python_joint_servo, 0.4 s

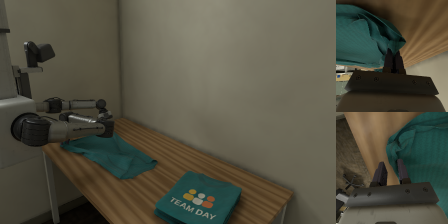R joints 76 1 -92 102 79 -77 18, 350 154 51, -11 22 -97, 99 -11 -14, 28. L joints 78 20 -81 47 106 -75 -88, 697 131 69, -1 -48 -88, 94 -30 15, 4. Torso joints 209. Base. Camera -346 -1194 690, 77 57 -29, 60 -80 3
right.servo_j([1.321, 0.016, -1.608, 1.780, 1.384, -1.344, 0.311])
right.gripper.move(0.028)
left.servo_j([1.368, 0.350, -1.416, 0.824, 1.845, -1.302, -1.536])
left.gripper.move(0.004)
torso.move(0.209)
base.move(0.000, 0.000, 0.000)

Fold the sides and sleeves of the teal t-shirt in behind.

right.servo_j([1.397, -0.010, -1.569, 1.779, 1.471, -1.421, 0.144])
left.servo_j([1.366, 0.345, -1.412, 0.810, 1.852, -1.310, -1.545])
